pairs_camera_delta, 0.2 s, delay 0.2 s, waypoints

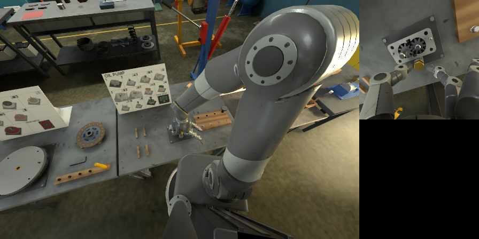R 11 84 775, 0 50 86, 99 14 -8, 34, tips 0 -29 176, 30 124 158, 0 28 178, -30 124 157. Base. Head 8 60. Camera 791, 0 -50 -87

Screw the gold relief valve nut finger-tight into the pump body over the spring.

position x=+0 y=-2 z=+1 rotation rx=+0.3 ry=+0.1 rz=+0.1 grip=-14 thumb thumb_x=+0 thumb_y=+7 thumb_z=+0 index index_x=+0 index_y=+2 index_z=-1 middle middle_x=+0 middle_y=-9 middle_z=+0 ring ring_x=+0 ring_y=+0 ring_z=+0 | base forward=+0 left=+0 turn_left=+0.0 | head pan=+0.0 tilt=-0.1
